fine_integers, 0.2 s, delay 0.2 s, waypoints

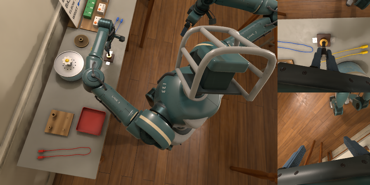R 232 -345 300, 0 0 -100, 0 100 0, 110. L 530 -22 119, 0 0 -100, -28 96 0, 15. Base. Camera 117 338 1026, 10 -29 -95, -75 -65 12
23177,-34532,29994,0,31411,-3,11000,52999,-2204,11889,4438,-31098,53,1491,0,0,0

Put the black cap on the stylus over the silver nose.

23265,-34549,29992,-3,31420,-3,11000,52951,-2219,12098,4244,-31122,-4,34,-1,-24,-4
